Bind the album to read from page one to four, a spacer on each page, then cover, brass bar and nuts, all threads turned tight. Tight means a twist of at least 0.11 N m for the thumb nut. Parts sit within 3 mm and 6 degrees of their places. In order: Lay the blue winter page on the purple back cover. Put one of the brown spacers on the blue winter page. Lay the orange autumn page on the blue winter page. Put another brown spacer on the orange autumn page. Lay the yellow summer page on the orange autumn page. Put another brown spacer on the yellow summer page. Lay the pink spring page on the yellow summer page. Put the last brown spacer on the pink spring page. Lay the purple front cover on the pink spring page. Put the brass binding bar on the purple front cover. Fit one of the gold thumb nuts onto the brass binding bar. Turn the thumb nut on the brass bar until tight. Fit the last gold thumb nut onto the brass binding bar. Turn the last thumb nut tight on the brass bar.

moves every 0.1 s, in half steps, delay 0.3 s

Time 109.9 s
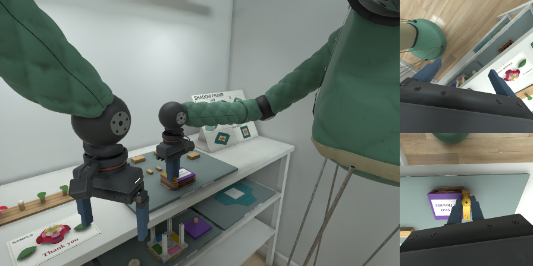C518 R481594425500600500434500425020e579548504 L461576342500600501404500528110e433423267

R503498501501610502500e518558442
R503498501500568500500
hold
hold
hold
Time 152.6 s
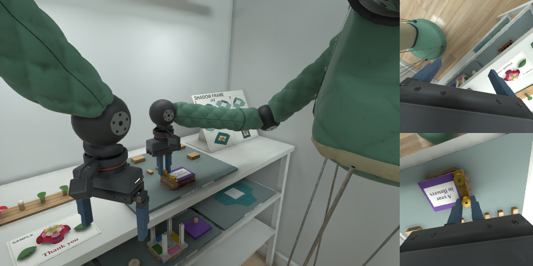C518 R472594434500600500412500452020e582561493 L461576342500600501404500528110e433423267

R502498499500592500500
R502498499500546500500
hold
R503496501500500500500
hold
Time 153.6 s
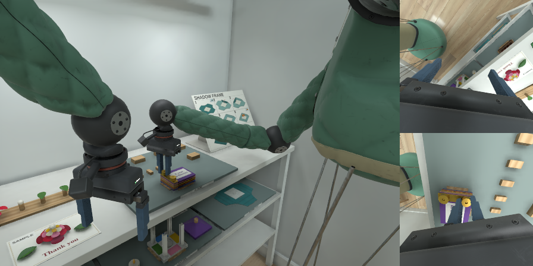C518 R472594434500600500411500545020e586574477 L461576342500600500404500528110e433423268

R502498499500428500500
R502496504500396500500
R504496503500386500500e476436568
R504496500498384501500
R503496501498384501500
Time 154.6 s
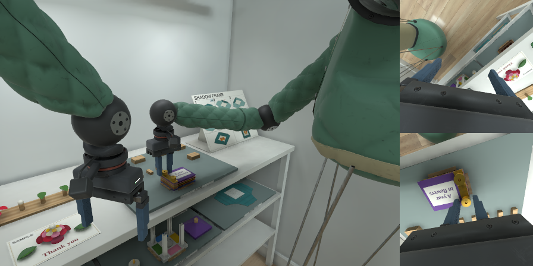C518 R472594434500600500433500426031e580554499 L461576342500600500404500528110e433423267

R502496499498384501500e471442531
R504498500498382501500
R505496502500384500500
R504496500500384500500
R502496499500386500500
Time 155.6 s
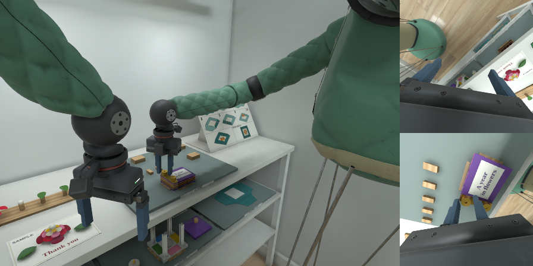C518 R472594434500600500600500495031e567521516 L461576342500600500404500528110e433423267

R503496501500382500500
R504496500498410501500
R504496500500452500500
hold
R503498501
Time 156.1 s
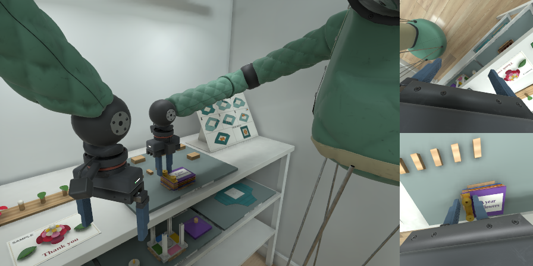C518 R472594434500600500562500578031e562512518 L461576342500600501404500528110e433423267

hold
hold
R503496501498500501479
hold
hold
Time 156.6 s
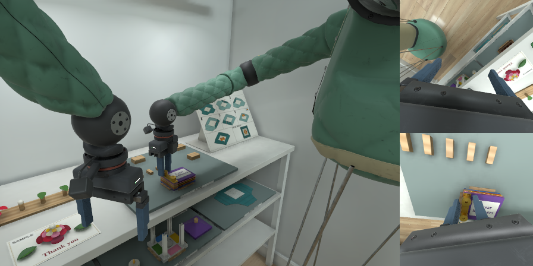C518 R472594434500600500544499590031e561510519 L461576342500600501404500528110e433423267

hold
hold
hold
R502498499500508500500e490500494
R502498499500548500500e496516491
R502498499500590500500
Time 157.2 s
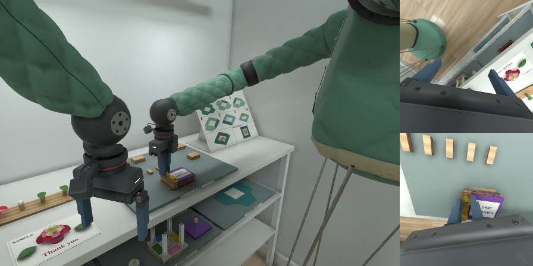C518 R472594434500600500544500590020e562510519 L461576342500600501404500528110e433423267

R504498500500614500500
R504498500500618500500
R504500498500618500500
R502498499500618500500
R502498499500618500500e512548480
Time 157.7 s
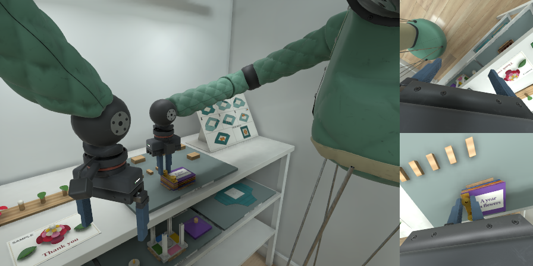C518 R472594434500600500584500554020e564515518 L461576342500600501404500528110e433423267

R504498498500616500500
R504498498500616500500
R504498500500614500500
R503500501500618500500
R504500500500618500500e515554468
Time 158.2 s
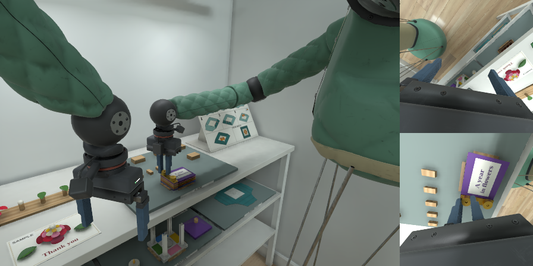C518 R472594434500600500587500450020e570529514 L461576342500600501404500528110e433423267

R504500498500618500500
R504500498500616500500
R504500500500614500500
R504500498500616500500e515556454
R504500498500616500500
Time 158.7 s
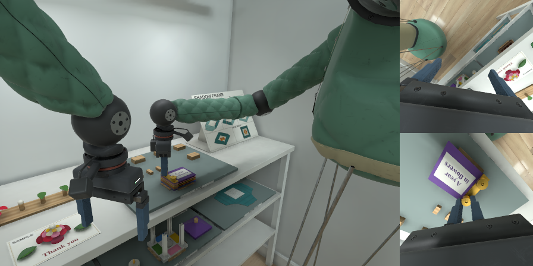C518 R472594434500600500488500401020e577546505 L461576342500600501404500528110e433423267

R502500499500616500500
R502500499500616500500
R504500498500616500500e512560436
R504500498501616502500
R504500498501608502500
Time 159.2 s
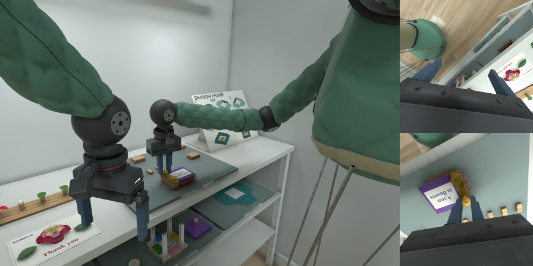C518 R472594434500600500412500453020e581559495 L461576342500600501404500528110e433423267

R504500498500570500500
R502500499500526500500e494510483
R502500499500504500500
hold
R503498501500500500500
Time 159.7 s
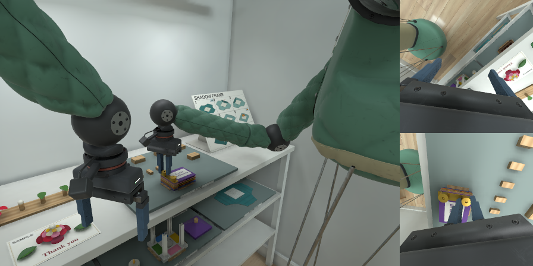C518 R472594434500600500410500545020e586573478 L461576341500600501404500528110e433423267

hold
hold
hold
R503496501500500500500
hold
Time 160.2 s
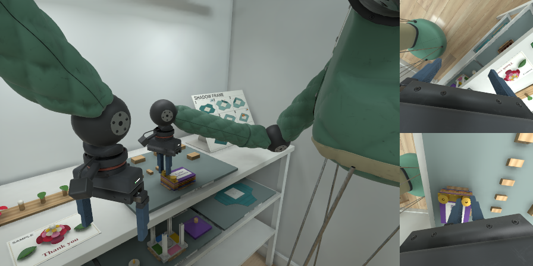C518 R472594434500600500411500546020e586573478 L461576342500600501404500528110e433423267

hold
hold
R502498499500500500511
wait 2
R503496501
hold
R503498501500468500500
R502500499500420500500
R502498499500390500500e474440569
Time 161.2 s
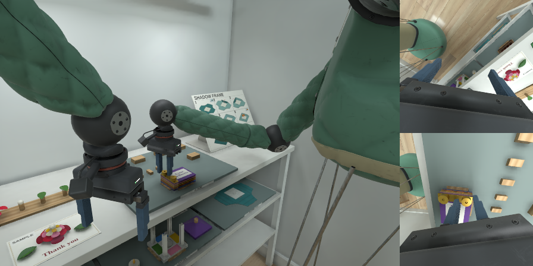C518 R472594434500600500411500546031e586573478 L461576342500600501404500528110e433423267

R503498501498386501500
R503496501498384501500
R503496501498382501500e471436557
R502496499500384500500
R502496499500384500500
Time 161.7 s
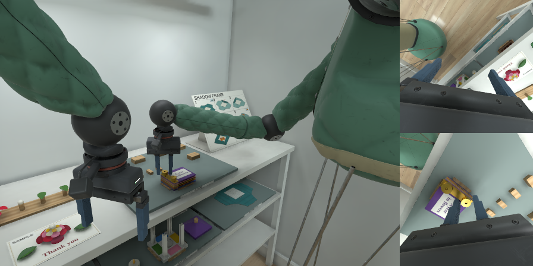C518 R472595434500600500405500468031e582560494 L461576342500600500404500528110e433423267

R502496499499384498500
R503496501499384498500e471438537
R503498501498382501500
R503496501498384501500
R504496500500384500500
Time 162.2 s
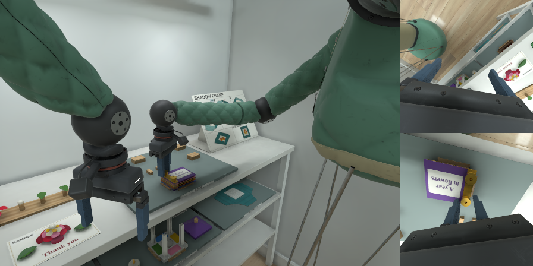C518 R472594434500600500482500402031e576544506 L461576342500600501404500528110e433423267

R502496499500382500500
R503498501500384500500e467444519
R503496501500386500500
R503496501500382500500
R504498498499382498500
